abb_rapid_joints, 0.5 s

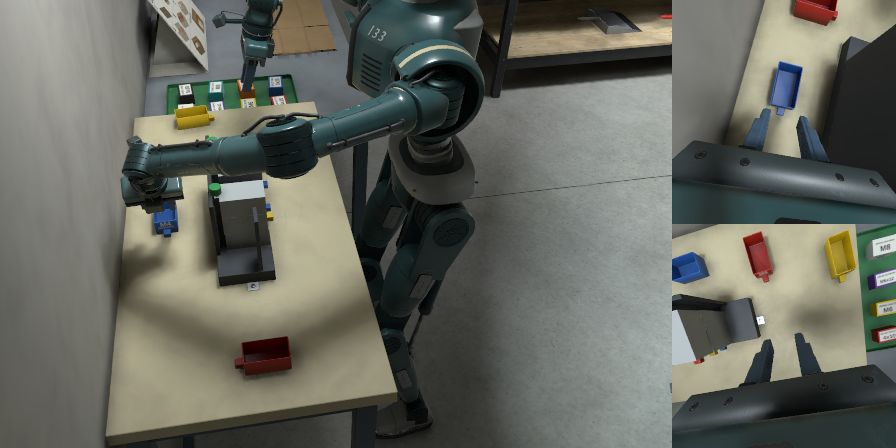R joints 92 56 -85 135 -100 91 78, 371 -186 1082, 26 0 -97, 1 -100 0, 31. L joints 95 27 -117 64 135 -55 112, 583 116 984, 1 -49 -87, -100 -4 1, 38. Torso joints 478. Base. Camera 413 1214 1875, -13 -73 -67, -98 18 0
T_ROB_R: MoveAbsJ [91.6,56.3,-84.9,134.7,-99.5,90.8,77.6], vmax, fine, tool0;
T_ROB_R: g_MoveTo 30.8;
T_ROB_L: MoveAbsJ [94.6,27.4,-117.4,64.4,134.6,-55.3,111.7], vmax, fine, tool0;
T_ROB_L: g_MoveTo 37.7;
Set_torso [477.8];
Set_base [0.0,0.0,0.0];

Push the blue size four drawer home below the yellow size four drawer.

T_ROB_R: MoveAbsJ [92.1,56.3,-85.2,134.7,-99.2,90.7,77.6], vmax, fine, tool0;
T_ROB_L: MoveAbsJ [88.9,26.1,-116.9,61.1,133.8,-52.4,108.0], vmax, fine, tool0;
Set_torso [476.9];
Set_base [-0.1,0.0,0.0];
